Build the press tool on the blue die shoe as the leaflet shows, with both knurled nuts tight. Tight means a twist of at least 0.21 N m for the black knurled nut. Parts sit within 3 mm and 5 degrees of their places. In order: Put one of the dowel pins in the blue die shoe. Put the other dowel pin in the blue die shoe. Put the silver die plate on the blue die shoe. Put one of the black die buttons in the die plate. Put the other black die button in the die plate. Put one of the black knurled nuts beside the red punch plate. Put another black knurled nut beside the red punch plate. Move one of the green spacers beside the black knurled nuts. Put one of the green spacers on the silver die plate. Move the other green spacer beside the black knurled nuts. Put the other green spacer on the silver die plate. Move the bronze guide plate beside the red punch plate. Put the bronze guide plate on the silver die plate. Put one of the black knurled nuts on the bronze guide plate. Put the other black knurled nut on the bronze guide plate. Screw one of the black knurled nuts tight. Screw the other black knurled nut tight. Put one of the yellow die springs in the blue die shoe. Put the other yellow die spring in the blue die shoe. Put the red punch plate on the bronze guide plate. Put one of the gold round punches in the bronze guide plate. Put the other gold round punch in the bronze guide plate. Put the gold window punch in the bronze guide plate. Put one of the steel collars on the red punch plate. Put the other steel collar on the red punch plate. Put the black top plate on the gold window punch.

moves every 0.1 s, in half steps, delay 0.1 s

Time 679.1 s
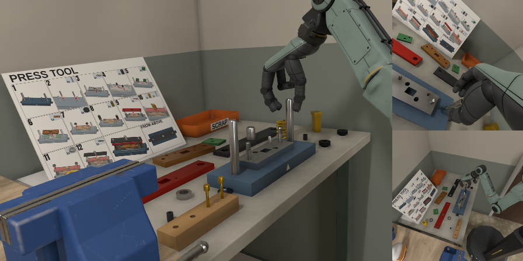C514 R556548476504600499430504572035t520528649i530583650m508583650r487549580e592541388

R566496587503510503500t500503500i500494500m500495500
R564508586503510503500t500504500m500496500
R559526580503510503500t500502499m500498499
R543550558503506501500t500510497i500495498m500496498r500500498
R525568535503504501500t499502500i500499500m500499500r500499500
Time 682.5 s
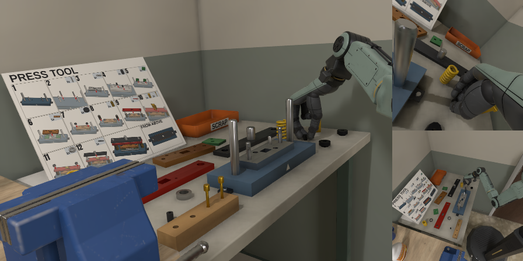C514 R576576502500600500439500579008t520542649i531570650m508569650r487548580e597538398

Rt499504500i500495500m500495500
Rt499499500m500499500
Rt500503499i500499499m500499499r500500499
Rt501506498i499499499m500498498r500500496
hold
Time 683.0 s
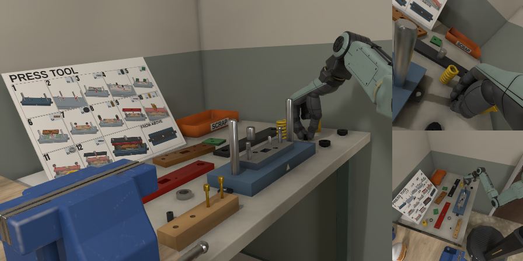C514 R576576502500600500439500579003t519543649i531566650m508566650r487548579e597538398

Rt501506498i499497499m500497499r500500496
Rr500500497
Rt500505499r500500497
Rr500501497
hold
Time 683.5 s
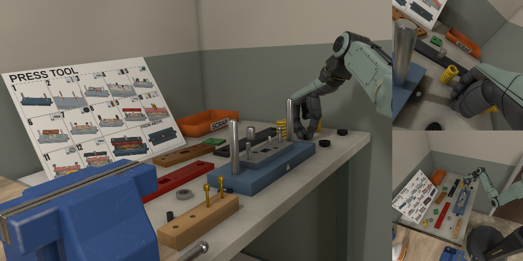C514 R576576502500600500439500579002t520545648i531566650m508565650r487548573e597538398

R500494500
R500486500r500501498
R500478500
R500474500
R500472500
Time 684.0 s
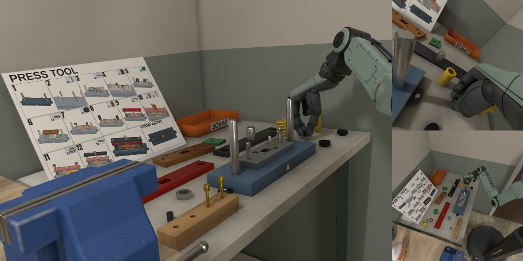C514 R576572502500600500439500579002t520545649i531566650m508565650r487550570e597538398

R500470500
R500476500
hold
hold
hold
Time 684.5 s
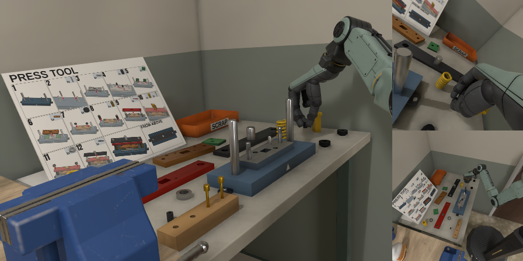C514 R576567502500600500439500579002t520545649i531566650m508565650r487550570e597538400

R500474500
R495448498
R478430489500502500500
R461426479500504500500
R440444470500508500500
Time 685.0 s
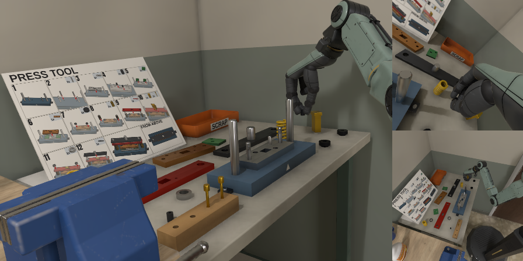C514 R572555500500600500440500580002t520545649i531566650m508565650r487550570e596537402

R421468461498512501500
R412484454498512501500
R414492449500512500500
R421496439500512500500
R428496430501512502500
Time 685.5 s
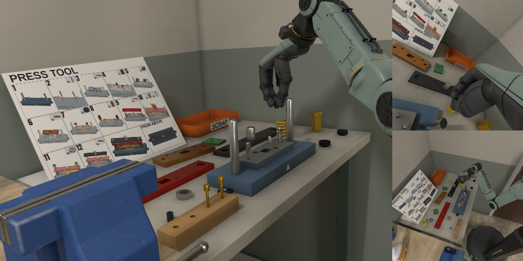C514 R551548488501600500449500586002t520545649i531566650m508565650r487550570e590538397

R440496421501512502500
R450496415501512502500
R460496408501512502500
R468500407501512502500
R472516410500512500500
